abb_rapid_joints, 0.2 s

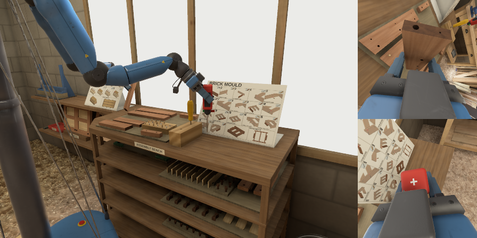R joints 4 15 86 -26 -65 37, 651 -348 235, 54 -43 -72, -62 -78 1, 46. L joints 40 23 64 49 -98 -56, 535 376 191, 35 -68 -64, -43 -72 54, 64. Torso joints 845. Base. Camera 32 -1132 455, 48 82 -30, 86 -51 -3
T_ROB_R: MoveAbsJ [4.5,15.4,86.1,-25.5,-65.2,37.0], vmax, fine, tool0;
T_ROB_R: g_MoveTo 46.1;
T_ROB_L: MoveAbsJ [39.8,22.7,64.1,49.2,-97.7,-56.4], vmax, fine, tool0;
T_ROB_L: g_MoveTo 63.7;
Set_torso [845.0];
Set_base [0.0,0.0,0.0];

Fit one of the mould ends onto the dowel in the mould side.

T_ROB_R: MoveAbsJ [4.4,15.3,86.4,-25.6,-65.3,37.0], vmax, fine, tool0;
T_ROB_R: g_MoveTo 36.5;
T_ROB_L: MoveAbsJ [41.1,25.0,62.3,51.4,-99.5,-76.4], vmax, fine, tool0;
T_ROB_L: g_MoveTo 53.8;
Set_base [-0.1,-0.1,0.0];
